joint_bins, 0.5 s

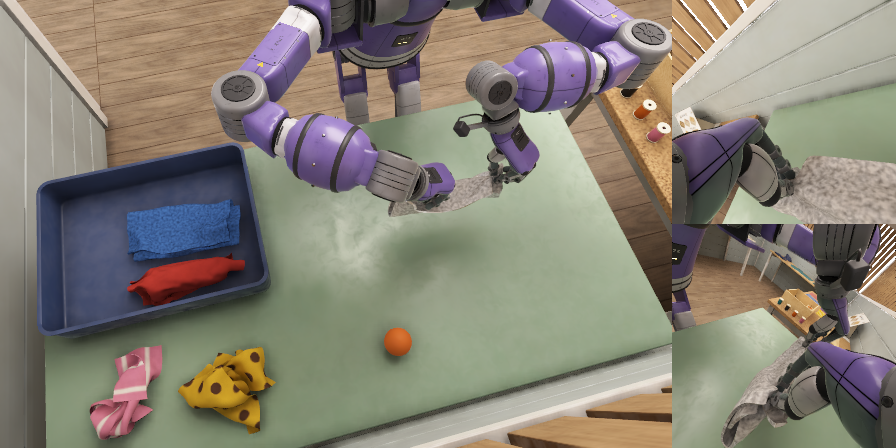R joints 124 48 -90 99 124 -71 -54, 467 -100 217, 0 0 -100, -20 98 0, 0, tips 23 43 123, 23 58 127, 4 49 123, -12 48 121. L joints 124 27 -87 119 67 -115 123, 467 69 217, 0 0 -100, -79 -61 0, 0, tips 11 -32 124, 21 -45 124, 8 -49 126, -12 -47 122. Torso joints 405. Base. Camera 801 -369 1040, -36 10 -93, 24 97 1

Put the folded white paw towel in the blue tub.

128 128 128 128 128 128 128 0 128 128 128 128 128 128 128 128 128 128 128 128 128 128 128 128 128 128 128 0 128 128 128 128 128 128 128 128 128 128 128 128 128 108 68 127
